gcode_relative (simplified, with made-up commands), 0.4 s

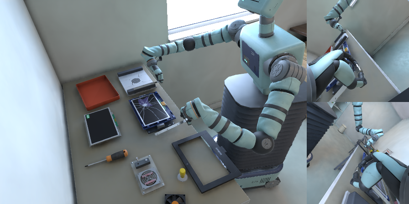R 580 -155 50, -8 28 -96, -26 92 29, 4, tips 15 27 90, 15 49 92, 5 38 53. L 501 189 43, 1 -5 -100, -29 96 -5, 11, tips 15 -23 91, 14 -56 91, 5 -37 53. Base. Camera 677 924 797, -3 -77 -64, -99 11 -8

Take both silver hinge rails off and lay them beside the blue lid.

T1 G91 G1 X-0.7 Y-0.5 Z-16.2 A0.0 B0.1 C0.8 S0.0
T2 G91 G1 X-0.4 Y0.1 Z-22.9 A-0.1 B0.1 C-0.5 S0.0
